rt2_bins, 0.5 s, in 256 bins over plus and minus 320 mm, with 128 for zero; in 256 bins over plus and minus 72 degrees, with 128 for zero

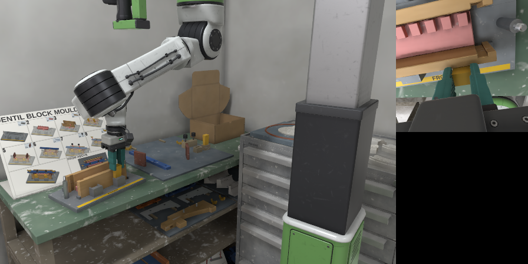R 606 136 90, 7 1 -100, 3 -100 -1, 25. Base. Camera -297 795 515, 60 -75 -27, -78 -62 0

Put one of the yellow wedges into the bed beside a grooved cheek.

0 128 128 128 128 128 128 147 128 128 128
